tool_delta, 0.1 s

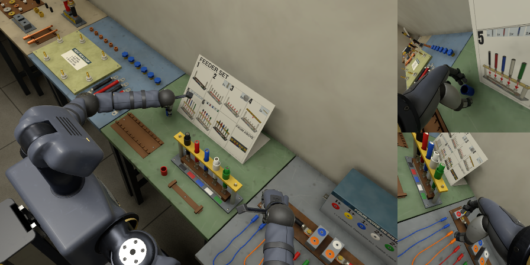R 220 1025 449, 0 100 0, 19 0 98, 50, tips 15 14 124, 24 79 125, 7 79 125, -10 40 66, -21 39 59. L -142 1193 1028, 0 100 0, 24 0 -97, 41, tips 15 -19 125, 23 -75 125, 6 -75 125, -10 -40 66, -21 -39 59. Base. Camera 2027, 0 80 60, 100 0 0

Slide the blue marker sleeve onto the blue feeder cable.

R500500500500500500499t500500500i500500500m500500500r500500500l500500499 L500500500500500500495t500495500i500503500m500504500r500500500l500500500 B500500500
